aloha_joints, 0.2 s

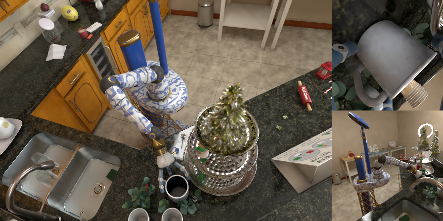R joints 88 58 70 111 -116 26 68, 582 -317 70, 73 -20 -66, 63 -18 75, 127, tips 0 -57 146, 66 39 146, -70 40 147. Torso joints 566. Base. Camera 881 -458 1110, -51 30 -81, 63 76 -12
[1.532, 1.014, 1.214, 1.945, -2.032, 0.446, 1.184, 0.89, 0.000, -0.057, 0.146, 0.066, 0.039, 0.146, -0.070, 0.040, 0.147, 0.566, 0.000, 0.000, 0.000]

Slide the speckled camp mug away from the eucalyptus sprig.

[1.512, 1.037, 1.204, 1.925, -2.054, 0.454, 1.190, 0.88, 0.000, -0.056, 0.146, 0.066, 0.038, 0.147, -0.070, 0.040, 0.147, 0.566, 0.000, 0.000, 0.000]
